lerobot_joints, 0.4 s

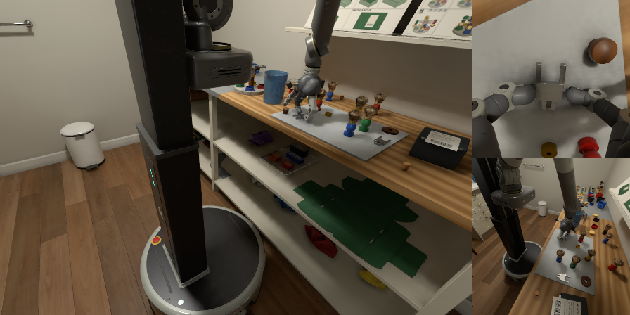R joints 27 47 27 121 -59 29 -34, 497 -20 865, 0 0 -100, 36 93 0, 37, tips 0 -31 158, 30 124 157, 0 29 160, -30 125 157. Torso joints 863. Base. Camera -251 -608 1226, 47 69 -55, 84 -55 3
{"j1.pos": 27.0, "j2.pos": 46.6, "j3.pos": 27.1, "j4.pos": 121.2, "j5.pos": -59.4, "j6.pos": 28.5, "j7.pos": -34.3, "grip.pos": 24, "thumb_x.pos": 0.0, "thumb_y.pos": -31.4, "thumb_z.pos": 157.7, "index_x.pos": 30.3, "index_y.pos": 124.3, "index_z.pos": 157.2, "middle_x.pos": 0.0, "middle_y.pos": 29.1, "middle_z.pos": 159.9, "ring_x.pos": -30.3, "ring_y.pos": 124.9, "ring_z.pos": 156.8, "t1.pos": 863.2, "forward.pos": 0.0, "left.pos": 0.0, "turn_left.pos": 0.0}

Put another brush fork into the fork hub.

{"j1.pos": 27.0, "j2.pos": 46.6, "j3.pos": 27.0, "j4.pos": 121.3, "j5.pos": -59.4, "j6.pos": 28.4, "j7.pos": -34.1, "grip.pos": 18, "thumb_x.pos": 0.0, "thumb_y.pos": -26.9, "thumb_z.pos": 157.7, "index_x.pos": 30.3, "index_y.pos": 124.6, "index_z.pos": 157.0, "middle_x.pos": 0.0, "middle_y.pos": 24.6, "middle_z.pos": 159.9, "ring_x.pos": -30.3, "ring_y.pos": 125.2, "ring_z.pos": 156.9, "t1.pos": 863.2, "forward.pos": 0.0, "left.pos": 0.0, "turn_left.pos": 0.0}
